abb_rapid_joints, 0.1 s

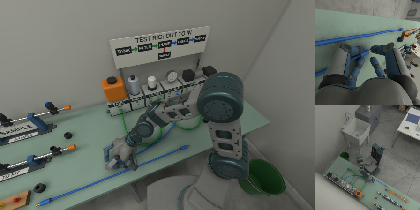R joints 41 -103 17 124 -30 7 10, 247 349 27, -21 63 -74, 50 73 47, 28, tips 0 -23 158, 25 0 158, 0 24 158, -23 0 157. Torso joints 504. Base. Head -4 47. Camera 19 158 636, 68 -5 -73, -7 -100 0
MoveAbsJ [41.2,-102.7,17.4,123.8,-29.5,6.5,9.8], vmax, fine, tool0;
g_MoveTo 28.1;
Set_thumb [0.0,-23.0,157.6];
Set_index [25.0,0.0,157.6];
Set_middle [0.0,24.1,157.9];
Set_ring [-23.3,0.0,157.4];
Set_torso [504.3];
Set_base [0.0,0.0,0.0];
Set_head [-3.8,47.1];

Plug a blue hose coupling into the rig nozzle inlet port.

MoveAbsJ [41.4,-102.5,17.8,124.1,-29.7,6.1,9.3], vmax, fine, tool0;
g_MoveTo 19.0;
Set_thumb [0.0,-18.0,155.6];
Set_index [17.0,0.0,154.6];
Set_middle [0.0,16.1,154.9];
Set_ring [-15.3,0.0,154.4];
Set_head [-3.9,47.0];
